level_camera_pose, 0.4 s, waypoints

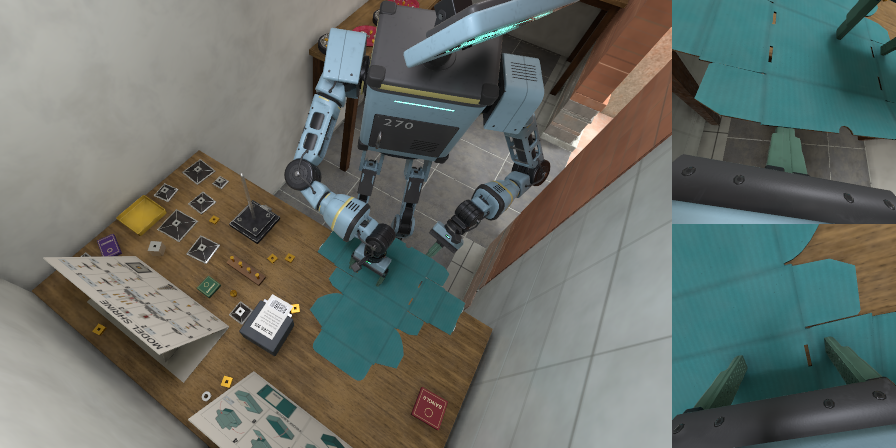R 162 1100 444, -10 99 -14, -83 0 56, 98. L 394 1110 522, -52 74 -43, -75 -15 64, 0. Base. Camera 1116, 5 86 50, 100 -6 0
R541775361490599486417500556098 L598778380448574457425485564000 B500500500

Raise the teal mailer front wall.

R541778361488599487417497556099 L595768375453582468425481563000
